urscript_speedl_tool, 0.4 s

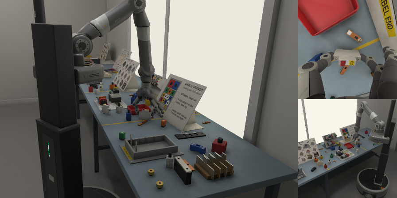R -5 558 1543, 0 100 0, 99 0 -14, 73, tips 0 -50 175, 30 109 169, 0 46 178, -30 109 170. Base. Camera 608, 1 29 96, 100 -3 0

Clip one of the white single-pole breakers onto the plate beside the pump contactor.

speedl(in_tool([0.001, 0.000, -0.062, 0.00, 0.00, 0.00]), a=5)
rq_move(158)
set_thumb([0.000, -0.008, 0.003])
set_index([0.000, -0.023, 0.012])
set_middle([0.000, 0.015, 0.004])
set_ring([0.000, -0.014, 0.008])
set_base([0.000, 0.000, 0.000])
